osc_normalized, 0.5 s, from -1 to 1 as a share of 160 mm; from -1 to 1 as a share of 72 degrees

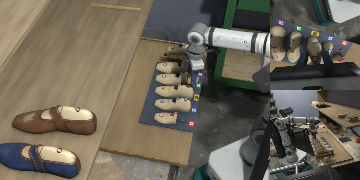R 334 209 135, 0 0 -100, -95 31 0, 37. Base. Camera -676 995 1293, 64 -33 -70, -46 -89 0

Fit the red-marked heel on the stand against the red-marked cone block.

[-0.488, 0.469, -0.107, 0.003, 0.001, -0.243, 0.50, 0.000, 0.000, 0.000]
